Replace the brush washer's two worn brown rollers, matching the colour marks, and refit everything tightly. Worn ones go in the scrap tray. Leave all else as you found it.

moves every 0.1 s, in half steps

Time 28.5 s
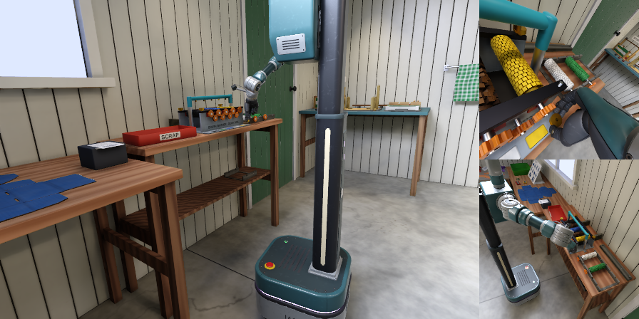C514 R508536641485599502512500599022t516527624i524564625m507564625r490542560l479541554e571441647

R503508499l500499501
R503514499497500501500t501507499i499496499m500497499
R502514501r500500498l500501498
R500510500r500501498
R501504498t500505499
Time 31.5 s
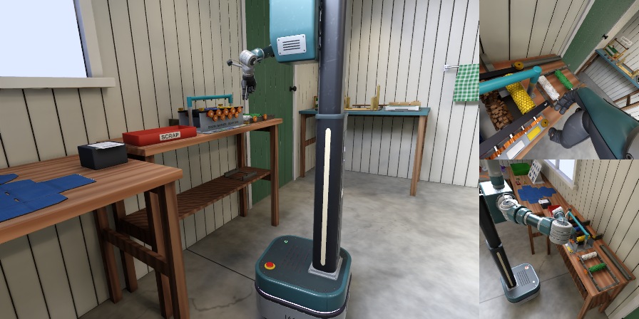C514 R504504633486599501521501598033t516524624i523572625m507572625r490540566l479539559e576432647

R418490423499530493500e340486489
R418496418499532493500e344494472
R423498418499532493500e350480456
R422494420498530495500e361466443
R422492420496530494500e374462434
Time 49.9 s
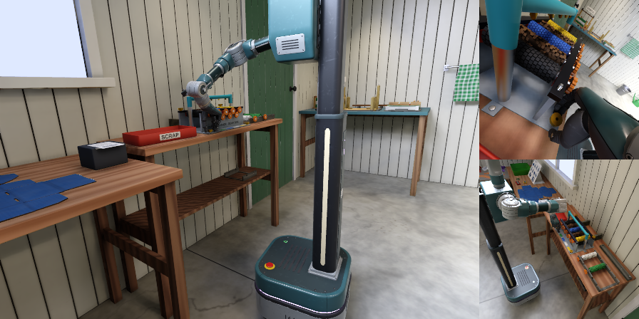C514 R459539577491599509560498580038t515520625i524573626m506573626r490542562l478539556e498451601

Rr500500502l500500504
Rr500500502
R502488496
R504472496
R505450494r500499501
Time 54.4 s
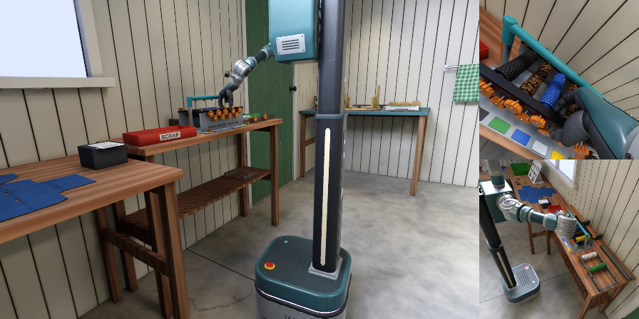C514 R480517621500600501420500560030t515524625i523569625m507569625r490540566l479539559e562432647

hold
Rt500504500i500498500m500498500
Rt500506500i500492500m500492500
Ri500490500m500490500
Rt500505500i500495500m500495500
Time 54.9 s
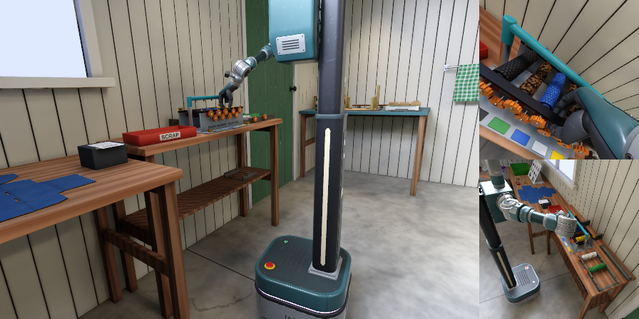C514 R479517622500600501420499560017t515530625i524562626m507562625r490540566l479539559e562432647

Rt500504500i500496500m500501500
Rt500501500i500499500m500499500
Rt502517494i499490497m499490496r500500498l500500499
R502500496t504533484i497482492m499481491r500500497l500500497
Rt505538480i496479490m498480489r500500497
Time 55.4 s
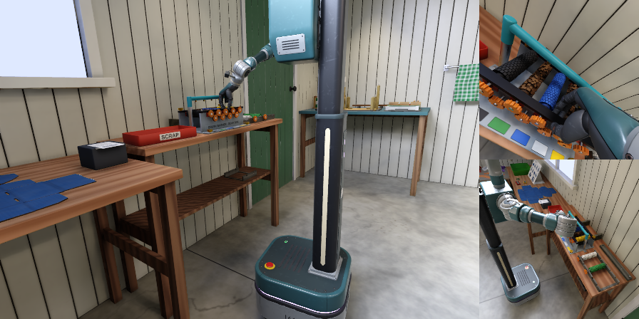C514 R479517622500600501420500560012t515533624i524560625m507561625r490540565l479540558e562432647

Rt504534483i497481492m498482491r500500497l501500497
Rt505533484r500500497
Rr500500497l500500498
Rt504530486i497483493m500483492r500500497l500500498
R502498496t502525489i497485494m499486493l500500498
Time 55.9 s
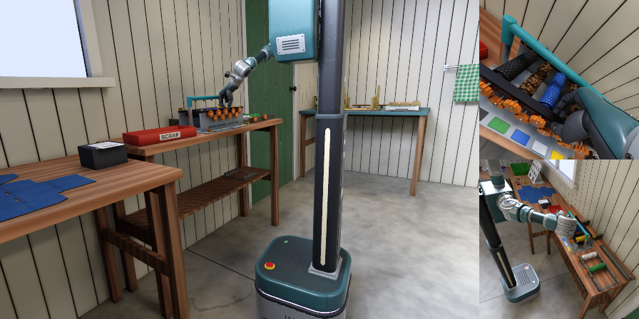C514 R480517622500600501420499560012t515534624i523561625m508561625r490540560l479540554e562432647

R502494496496500503500t502523491i498486495m498487494r500501497l500501498
R503490499492500507500t502521492i499487496m497488495l500501498
R503484499488500510500t502520492i498488496
R503482499489500508500t502520493m499489495r499501499l500501499
R502478496493500505500t502518493m500489495
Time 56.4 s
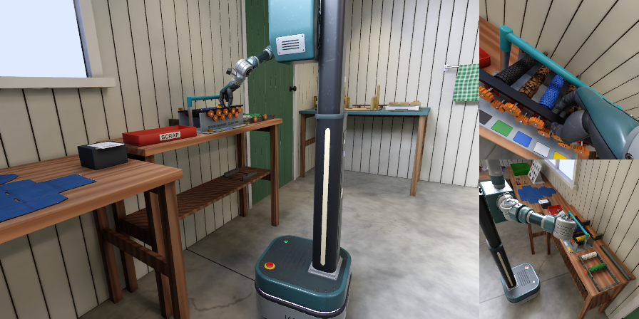C514 R480515622495600494420500560013t515533624i523561626m506561625r490541557l478541551e568432647

R502474496t502520493m500488495r500501499l500501499
R502470496t502520492r500501499
R502468496t502523491i498486494m500487494r500502499
R499464497m500488495
R498464499
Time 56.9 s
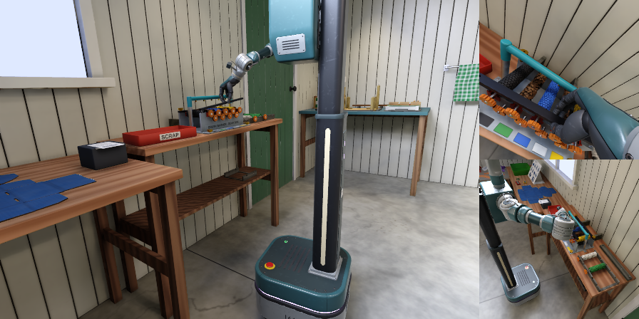C514 R480507621494600493420500560012t515533624i523560625m507560625r490543556l478542551e571430647

R500472500t502526489m498488494
Ri498486495
hold
Rt502528488i498485494m500487494
R499496497
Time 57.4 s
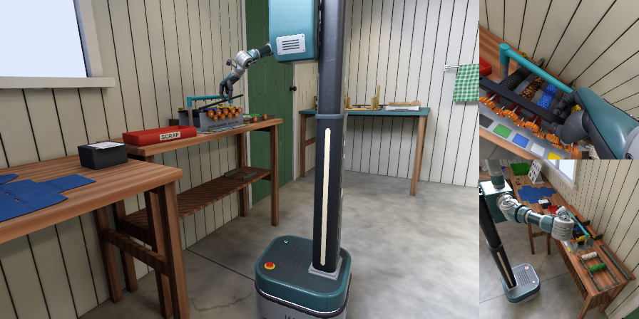C514 R480505622494600493420500560012t515533624i523560625m506560625r490543556l478542551e572429647

R496480496496500504500t502527489
R492458498491498509500t502526490i498486495m499488495e528486498
R490438502488498514500t502525490i499487495
R488430501486498515500t502524490m499489495
R488436501487498513500t502522491i499488495m499489495
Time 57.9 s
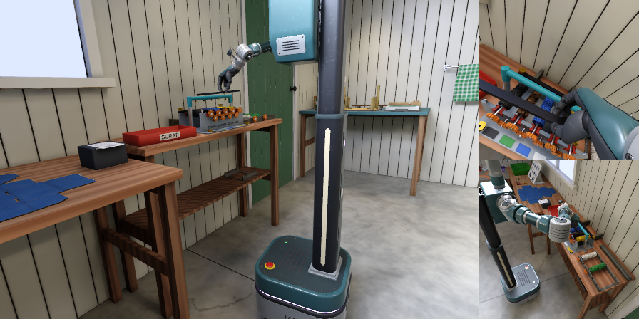C514 R477492622485598484419498559012t515532624i524559625m506560625r490543556l478542551e578427647

R489448499489498512500t502521492i498489496m499490495
R494468499494498508500
Rt503524491m499489495
Rt503525490i498488495
Rt503526490
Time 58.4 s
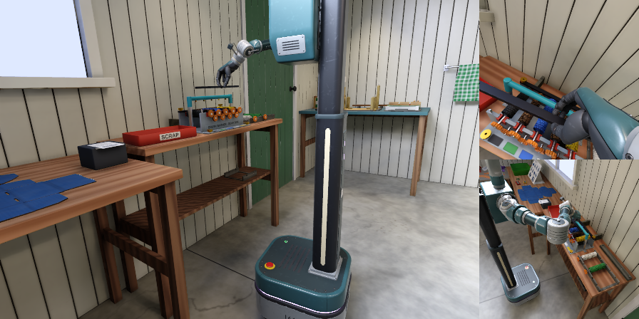C514 R476487622481596480419496558012t514532624i524559625m505560625r490543556l478542551e582426646

Rm500488495
Rt503526489i497487495
R492498503
R474498516
R450498533497502501500
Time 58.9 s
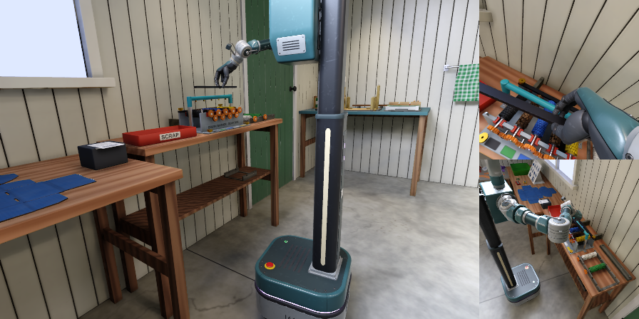C514 R474487624481596480419496558012t514532624i523559625m506560625r490543556l478542551e580426647

R428498549497504501500e441486502
R414496560497504501500e433480500
R409494564497504501500e426484496
R410496567498506504500t504526490m499487494e425494493
R410496567498506504500
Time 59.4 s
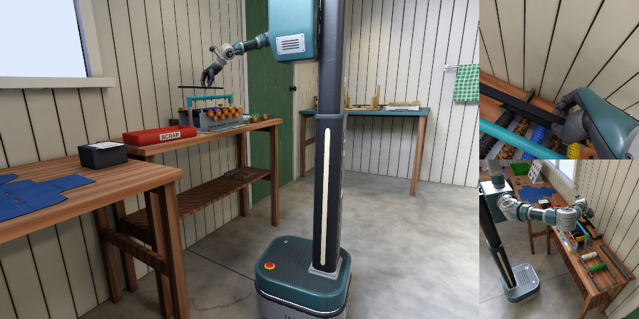C514 R450487641480595478421498561012t514532624i523559625m506560625r490543556l478542551e562422646

R414506564
R418526560499504502500
R433554549499504502500
R455584531
R478602516501502503500t504525490i498487495m500489495
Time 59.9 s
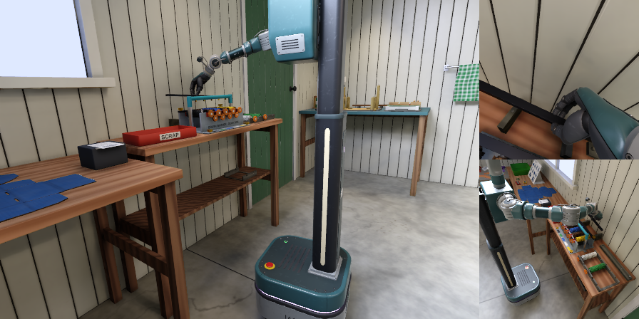C514 R432500653479595476422498563012t514532624i523560625m506560625r490543556l478542551e543429642

R493610505
R500600500e471550487
R502578496
R502548496
hold
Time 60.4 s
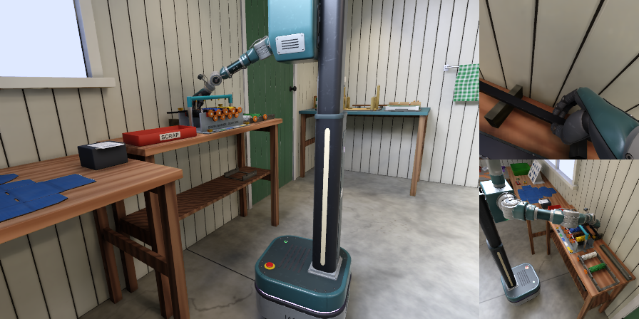C514 R431520654478595477423497564012t514532624i523559625m506560625r490543556l478542551e536440640

R504502497
R502496496
hold
hold
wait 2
R504496493
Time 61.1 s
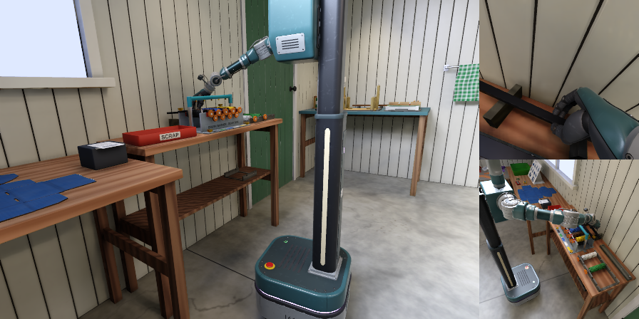C514 R431520654478595477423497564012t514532624i523560625m506560625r490543556l478542551e536441639

hold
hold
hold
R502506496503500499500
R503514495
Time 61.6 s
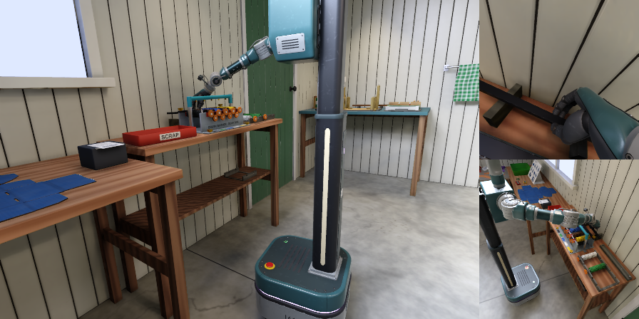C514 R431521654478595478423497564012t514532624i523560625m506560625r490543556l478542551e536440639

R501518494505498498500
R503518495
R503516495504498500500
R504516496504498500500
R502508496
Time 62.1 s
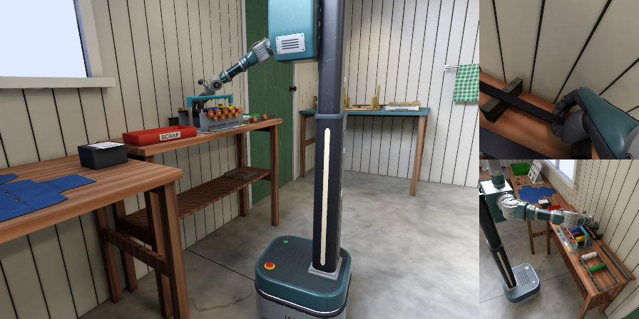C514 R432526654479596481422495562012t514532624i523559625m506560625r490543556l478542551e535443638

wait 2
R503498495
hold
Rt503519493i499490496m500491496
Rt501507498i500497499m500497499
Rt500499500i500501500m500501500
Rt500499500i499501500
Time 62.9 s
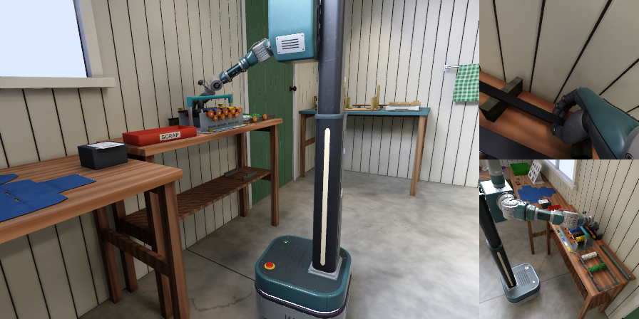C514 R431526654479596481422495562016t514530624i524561625m506561625r490543556l478542551e534443638

Rt500499500i499502500m500502500
Rt500498500i500502500m500502500
Rt500495500i500506500m500506500r500499501l500499501
Rt500494500i500506500m500507500r500499502
Rt500496500i500505500r500498506l501498505
Rr500499504l501499504
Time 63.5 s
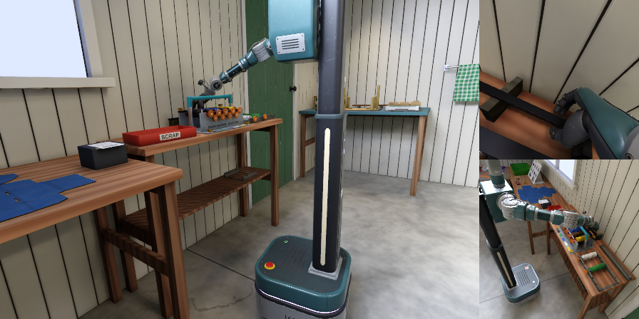C514 R431526654479596481422495562029t514524624i523568625m506569625r490542558l478540553e534443638

R502496496501500498500t501500500r500499507l501499506
R502478496r500499505
R501454494r500499503l500499503
R505428491504500496500r500500501
R507410490509498491500r500500501l500500501
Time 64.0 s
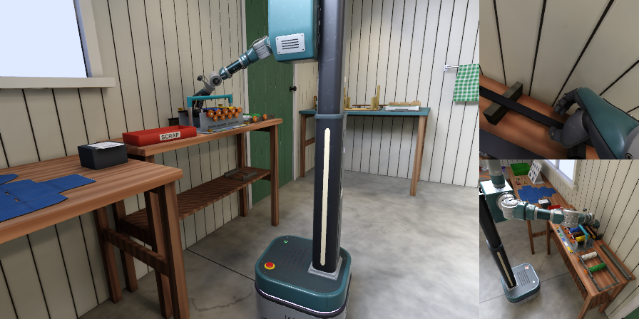C514 R432518654481597483422496562030t515524624i523569625m506569625r490540565l479539559e536439639

R510396485511498488500e507432504
R516392481512498486500
R531396469510504485500
R551410456510510485500
R572440442507516490500
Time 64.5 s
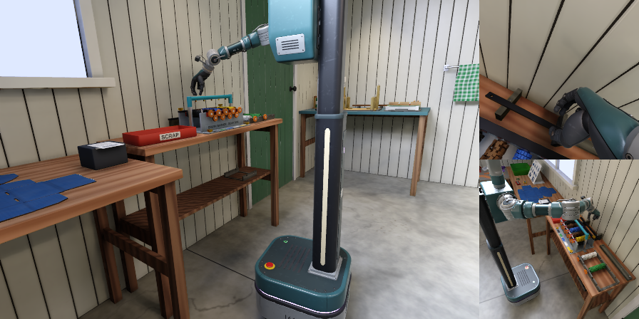C514 R439493648492599492423499564030t515524624i523569625m506569625r490540566l479539560e542421641

R585470433503522495500
R592490428499526497500
R593498426499526497500e546486510
R592502428498528499500e541488507
R590502433499532502500t500497500i500504500m500504500
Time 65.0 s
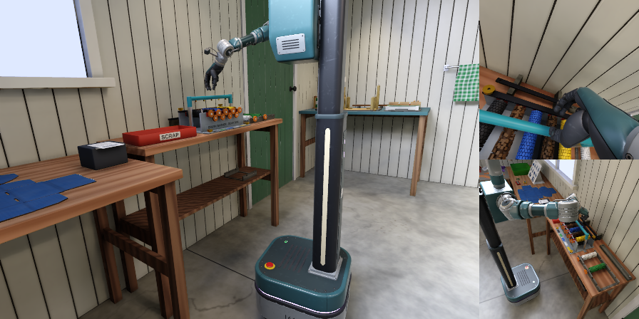C514 R462489632492600495439499579030t515524624i523569625m506569625r490540566l479539560e555415644

R570504450499534502500t500493500i500508500m500507500
R546504472498536504500
R527508487500538504500
R518506496499538506500
R514506498501538507500
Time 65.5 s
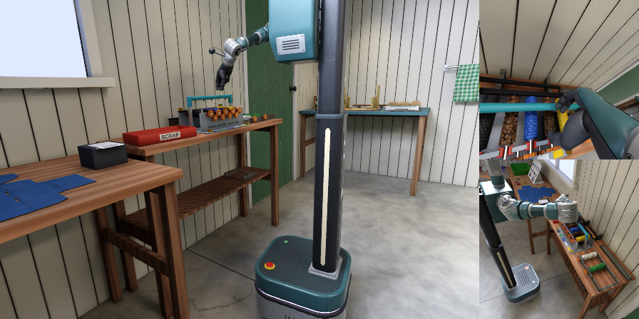C514 R473490625486599498467497594044t515517624i523577625m506576625r490540566l479539560e555416644

R516506499501538507500
R514506498502538505500
R514504498502538505500
R513504497504538506500e471500492
R514504498504538506500
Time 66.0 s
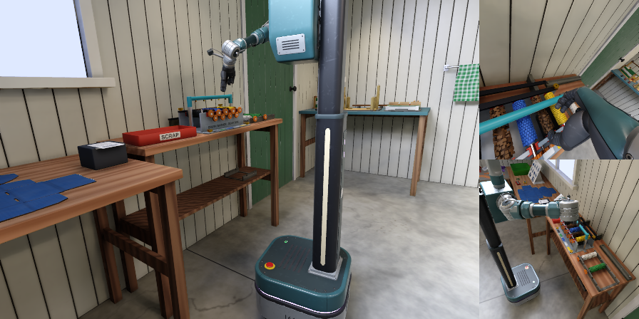C514 R476491626481598506501495600044t515517624i523577625m506576625r490540566l479539560e549417642

R514504498504538504500
R514504498504538504500
R513506497506538505500
R512504499506538505500
R512504499504538504500
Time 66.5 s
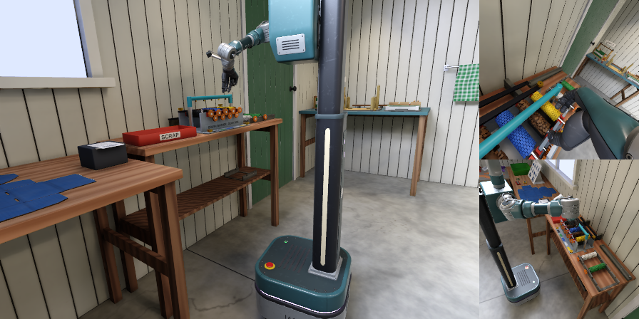C514 R480493627479596517534491593044t515517624i523577625m506576625r490540566l479539560e541419640

R511508501504538504500
R502532505505536503500
R491554513505530503500
R483560516504518502500
R482550513502508501500
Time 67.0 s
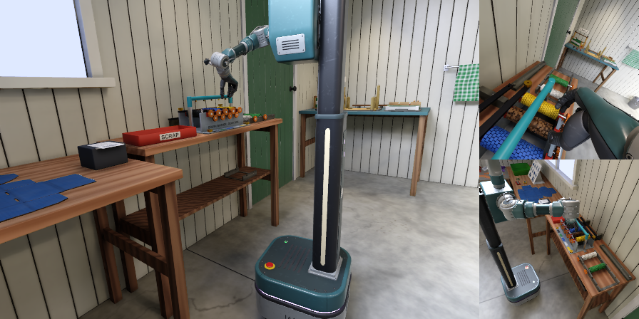C514 R479502630482595526559489580044t515517624i523577625m506576625r490540566l479539560e533426638

R491528504
R498508499
hold
hold
hold
hold
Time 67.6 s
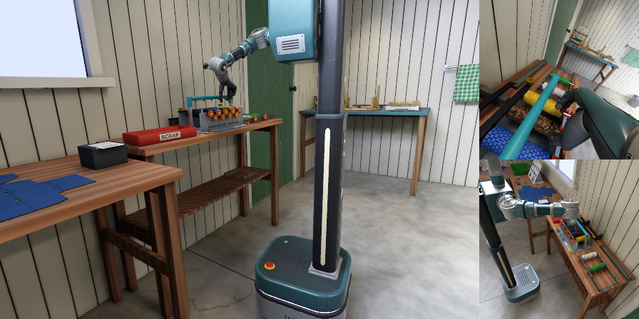C514 R477506631483595526560489580044t515517624i523577625m506576625r490540566l479539560e532429637

R498498499
hold
hold
R501500498
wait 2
R492518503
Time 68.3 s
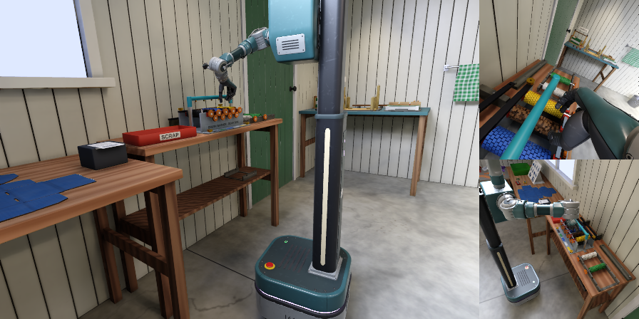C514 R477506631483595526560489580044t515517624i523577625m506576625r490540566l479539560e532429637

R484538510502500501500
R483552512
R489550508503500499500
R496546503
R501538498
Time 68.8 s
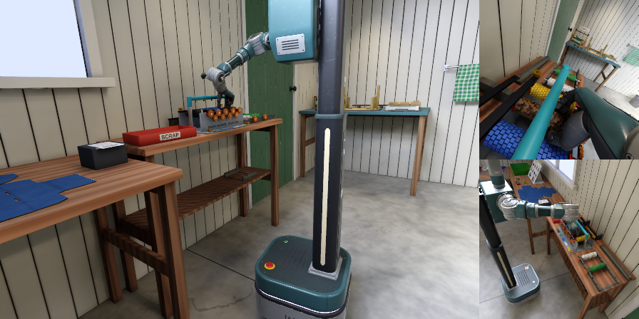C514 R474517634483595528560487579044t515517624i523577625m506576625r490540566l479539560e528435635

R503522495
R502508496
Rt499497500m500502500e498498499
Rt499502500i500498500m500501500
Rt499504500i500496500
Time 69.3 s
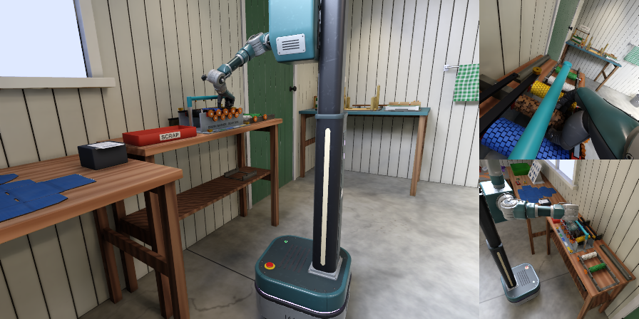C514 R474520634483595527560488579039t516522624i523576625m507575625r490540566l479539560e527436635

Ri500496500m500501501
Rt499498500i500501500
Rt501522494i499489498m499490497r500500499l500500499
Rt505544480i498476493m499479491r500500497l501500497
Rt508557464i497468488m499470486
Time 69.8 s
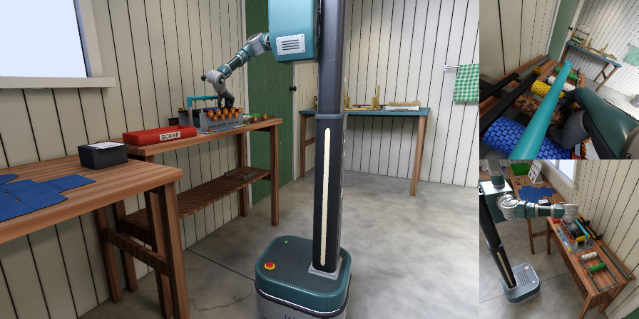C514 R474520634483595528559487579033t516525623i523573625m507573624r490540564l479539558e527436634

Rt508555465m499471487r500500497l501501497
Rt508556464i497467488m496469486r500500497
Rt508556465i496469489m493470487r500500497l500500498
Rt507552469i496472490m497473488r500500497l500500498
R504502497498500499500t506548475i496476492m506478491r500500497l500500498
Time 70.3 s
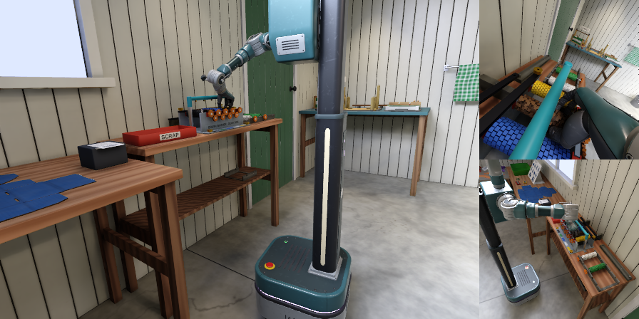C514 R474520634483595528559487580032t515525624i524572625m501572624r490540560l479540554e527436634

R504494497494502495500t506541481i498479494m507481493l500501498
R499482502490502488500t503534487i497483496m503484495r500501497l500501498
R497472501488502485500t501531489i497485497m501486496l500501498
R499468497487502482500t502528491i498486497m500487496
R502472496489502486500t502526492i498487497m500487496r499501499l500501499
